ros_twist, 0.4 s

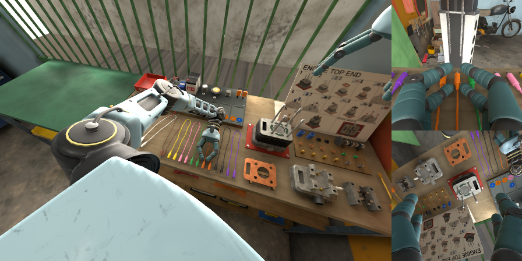R 548 -25 1228, 0 0 -100, 0 100 0, 112, tips 19 -66 131, 19 66 131, -19 66 131, -19 -66 131. L 321 190 853, -87 -42 -26, -43 90 0, 10, tips 19 13 131, 19 -13 131, -19 -13 131, -19 13 131. Base. Head 43 54. Camera 109 51 1401, 43 40 -81, 68 -74 0

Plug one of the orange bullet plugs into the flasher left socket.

right_twist: {linear: {x: 0.000, y: 0.000, z: 0.000}, angular: {x: 0.00, y: 0.00, z: 0.00}}
right_gripper: {position: 0.112}
right_thumb: {thumb_x: 0.000, thumb_y: 0.000, thumb_z: 0.000}
right_index: {index_x: 0.000, index_y: 0.000, index_z: 0.000}
right_middle: {middle_x: 0.000, middle_y: 0.000, middle_z: 0.000}
right_ring: {ring_x: 0.000, ring_y: 0.000, ring_z: 0.000}
left_twist: {linear: {x: -0.014, y: -0.006, z: -0.011}, angular: {x: 0.00, y: 0.00, z: 0.00}}
left_gripper: {position: 0.010}
left_thumb: {thumb_x: 0.000, thumb_y: 0.000, thumb_z: 0.000}
left_index: {index_x: 0.000, index_y: 0.000, index_z: 0.000}
left_middle: {middle_x: 0.000, middle_y: 0.000, middle_z: 0.000}
left_ring: {ring_x: 0.000, ring_y: 0.000, ring_z: 0.000}
cmd_vel: {linear: {x: 0.000, y: 0.000}, angular: {z: 0.000}}
head: {pan: 0.00, tilt: 0.00}
